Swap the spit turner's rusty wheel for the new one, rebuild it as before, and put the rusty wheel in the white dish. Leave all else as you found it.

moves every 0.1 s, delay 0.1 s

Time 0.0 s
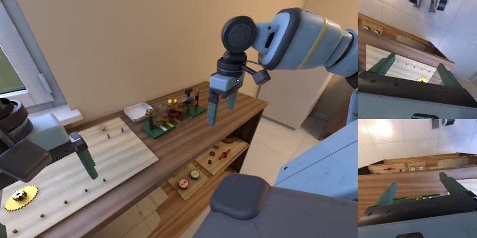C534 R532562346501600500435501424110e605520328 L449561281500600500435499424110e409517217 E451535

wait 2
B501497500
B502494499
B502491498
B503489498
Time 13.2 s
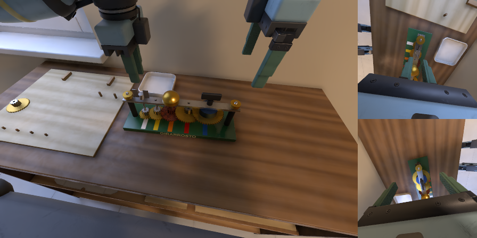C552 R538546321500600500490500401110e597512277 L473557327500600500510500600024e403521301 E509552

R480508502500500500460
R469513503500500500460
R464518504500500500460
R469520504500500500460
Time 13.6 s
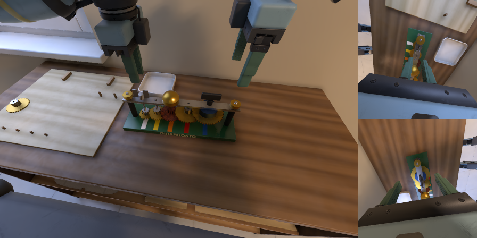C552 R529550322500600500490500401073e589514282 L473558327500600500510500600024e403521301 E509552

R478517502500500500465e485504507
R490512501
R497506500
hold
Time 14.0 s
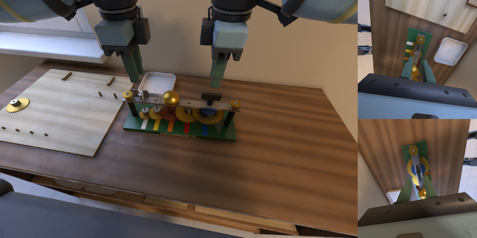C552 R521556322500600500490500401031e585515284 L473557327500600500510500600024e403521301 E509552

hold
hold
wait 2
R500506499 L499507500
R501513498 L498514500
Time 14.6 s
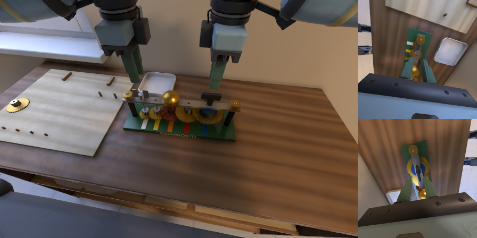C552 R521557322500600500490500401031e585516284 L473558327500600501510499600024e403522301 E509552

R501519498 L497520500
R500520498 L497522501
R500518499 L498520501e497507500
R500514499 L500515500500501500500e499503500
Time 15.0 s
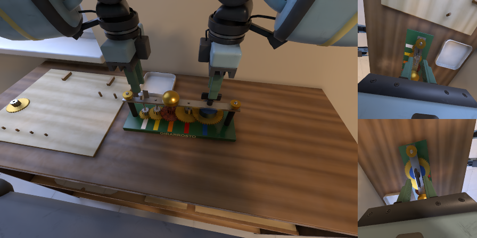C552 R521565321500600500490500401031e587520284 L472567327500600500510500600024e401526301 E509552

R500509499 L500510500
R501505500 L500505500
L500502500
hold
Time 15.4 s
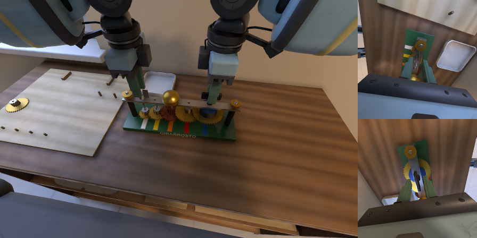C552 R521568321500600500490500401031e588521284 L472570327500600500511500599024e400526300 E509552

R499500500500500500470 L500500500500500500476
hold
R500500500
hold
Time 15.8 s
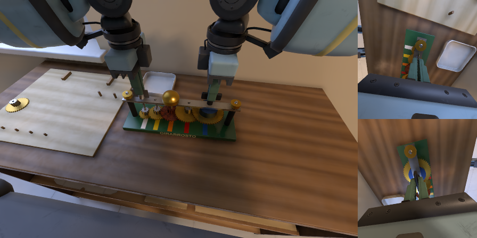C552 R521568321500600500490500401007e587521284 L472570327500600500511500599001e400526301 E509552

hold
L500500500
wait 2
R500495500e499494499 L500495500
R500490500 L500490500
R500485500 L500485500500500500500
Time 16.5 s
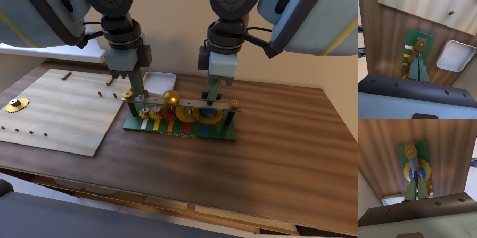C552 R521566321500600500490500401007e587520284 L472568327500600500511500599001e401526300 E509552

R500487500 L500488499
R500488500 L500488500
R500489499 L500488499
R501494493 L500492495
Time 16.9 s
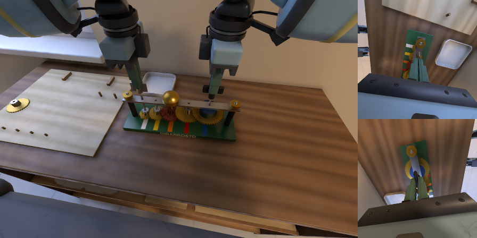C552 R521561321500600500490500401007e587518284 L472563327500600500511500599001e401524300 E509552

R502501485 L500499489
R504513475 L500512480
R505523467e521507493 L499525472
R506532463e522511493 L499536468
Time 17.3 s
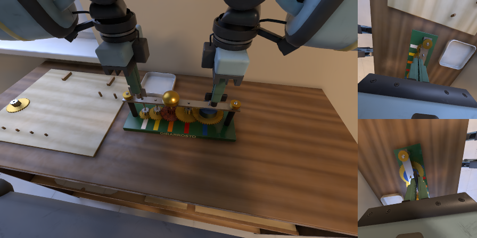C552 R523566311500600500490500401007e593519282 L472567319500600500511500599001e398526299 E509552

R505538464e520513494 L499541467
R505543469 L499544468
R504544475500500500500 L499544471
R502540484 L499538479e498517500
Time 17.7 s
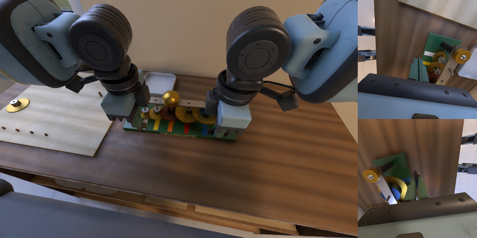C552 R525583298500600500490500401007e599526280 L472586306500600500511500599001e395534299 E509552

R501532493 L500530487e497512500
R500520497 L500519494
R500510499 L500510498
R500507500 L500506500
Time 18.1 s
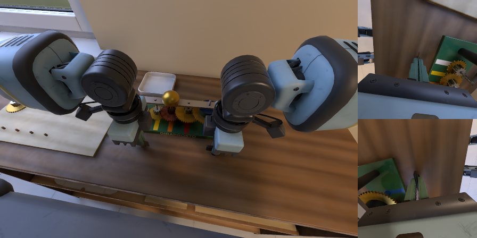C552 R525593296500600500490500401007e600532281 L472595302500600500511500599001e395538299 E509552

R500506501 L500506500
hold
hold
R500502501 L500502501
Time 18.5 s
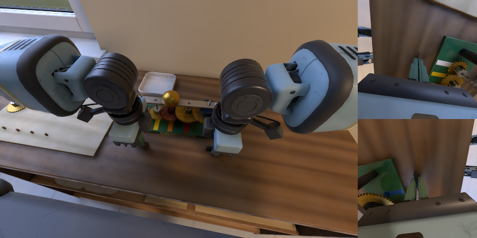C552 R526594296500600500490500401007e600532281 L472596302500600500511500599001e395538299 E509552

R500501501500500500513 L500501501499500500513
hold
L500500500
R500499500
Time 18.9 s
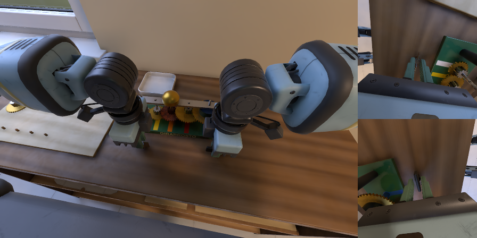C552 R526594296500600500490500401020e600532281 L472596302500600499511501599014e395539299 E509552

L500497500
R500495500 L500491500
R500491500 L500482500500500500540
R500487500 L501470501500504500540
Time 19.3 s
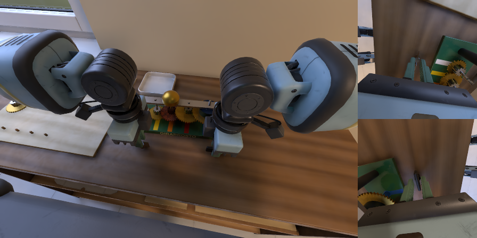C552 R526592296500600500490500401020e600531281 L472592302500600499511501599018e395537299 E509552

R500484500500501501524 L503459504500508500540
R501475502500504501500e503496498 L508453509500511500533e510474502
R503466505500507500500 L514452514500512500500
R507461511500508500500e501471493 L522457522500512500500
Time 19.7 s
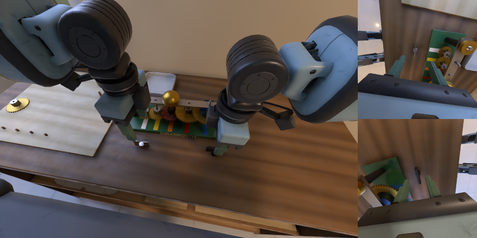C552 R526581297500600500484500401044e601528280 L475572306500600499525500597066e399527300 E509552

R511460518500509500500 L527464529500512500500
R515464527500510500500 L532476534500512500500
R518472533499511500500 L534489535501512500500
R520483536500510499500 L528501529501509500500e531498508
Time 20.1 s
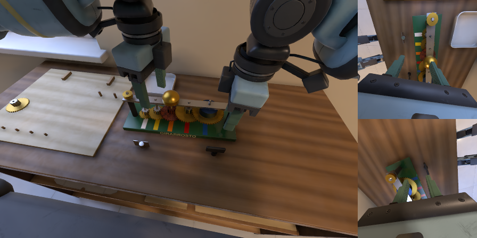C552 R532566307499600500470500405044e602519277 L488561320500600499542501591066e414522305 E509552

R520492534500509499500 L519507520501506500500
R514500526500506500500 L509508510
R509506517500508500500 L503506504500501500500
R504505508501525500500e499498500 L500502501
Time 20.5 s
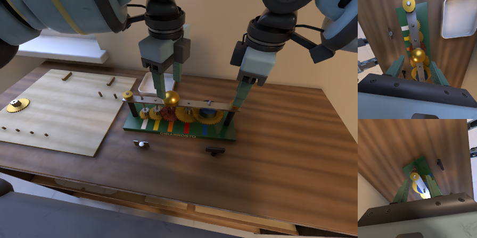C552 R538565319500600499459499409044e601520278 L493564325500600499547501588066e420523306 E509552

R501502502501544499500e499492498
R500500500500554500500
R500500500500556500500e499492498
R501500500500555500500
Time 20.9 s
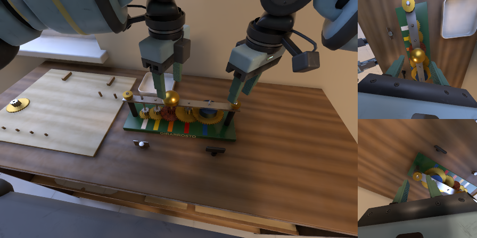C552 R538566320500600500408500460044e601517277 L493564325500600499547501588066e420523306 E509552

R500499500500555500500e500490496
R500500500500556501500
R500500500500552500500e498490497
R500500500500533500500
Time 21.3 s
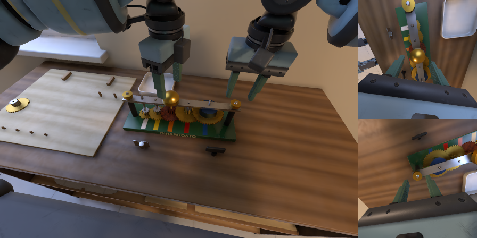C552 R538566320500600500408500538044e601513276 L493564325500600499547501588066e420523306 E509552

R499499500500512500500
hold
hold
hold
L500510500
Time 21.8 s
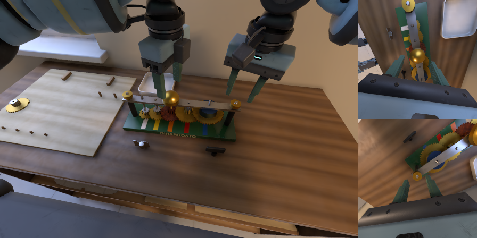C552 R538565320500600500412500548044e600512275 L493564325500600499547501588066e420523306 E509552

L500519500
L500522500
L501519500
L500513500
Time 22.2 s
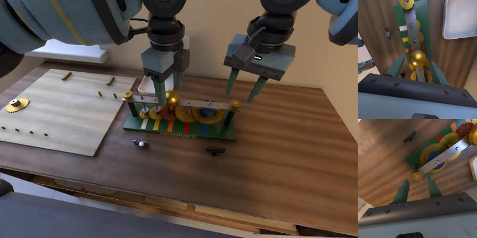C552 R538565320500600500412500548044e600512275 L493571325500600499547501588066e419528307 E509552

L500506500
L500502500
hold
L500500500500500500467
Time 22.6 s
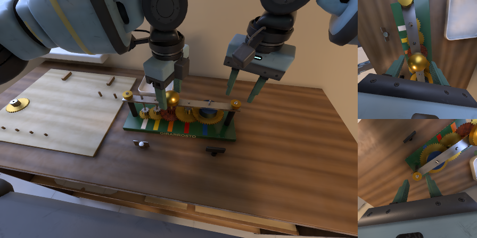C552 R538565320500600500412500548044e600512275 L493574325500600500547501588066e419529307 E509552

hold
L500500500
hold
hold
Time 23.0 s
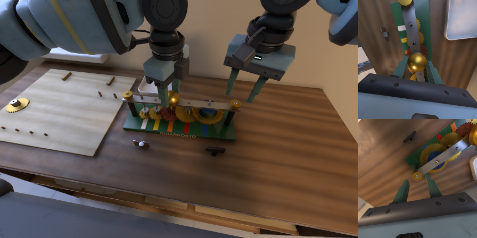C552 R538565320500600500412500548044e600512275 L493574325500600500547501588047e419529307 E509552

hold
L500495500
L500490500
L500485500
R500500499 L500480500e502486498
L500482499
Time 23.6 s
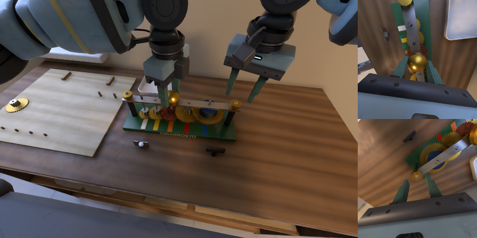C552 R538565319500600500412500548044e600512275 L493570325500600500547500588046e419526307 E509552

L499488498
L497488492
L494488482
L490492468
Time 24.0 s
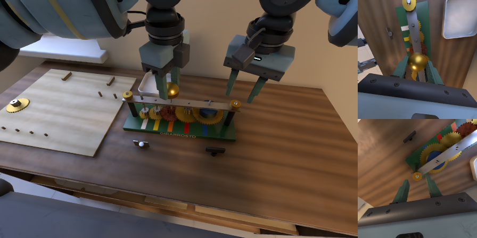C552 R538566320500600500412500548044e600512275 L492565323500600500547500588046e418523306 E509552

L486500457
L484513454e480502495
L485525457
L488537465
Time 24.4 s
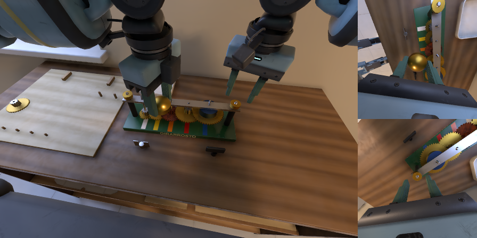C552 R538566320500600500412500548044e600512275 L487567305500600500547500588046e410524304 E509552

L492545473
L495550481
L497549489e497525502
L498542494e497521501
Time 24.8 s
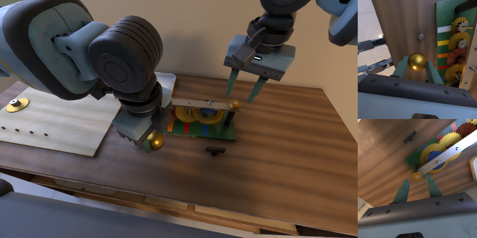C552 R538565319500600500412500548044e600512275 L484586294500600499547501588046e407535305 E509552

L499532498e500516500
L500520500
L500511500
L500506500
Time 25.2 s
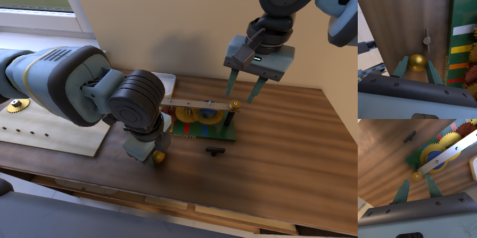C552 R538566320500600500412500548044e600512276 L484600294500600499547501588046e407541305 E509552

L500504500
hold
L500504500500500500500
hold
hold
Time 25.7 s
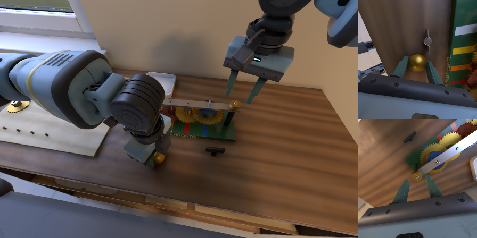C552 R538566320500600500412500548044e600512276 L484600294500600500547500588046e407541305 E509552

L500502500
L500501500500500500513
hold
L500500500
hold
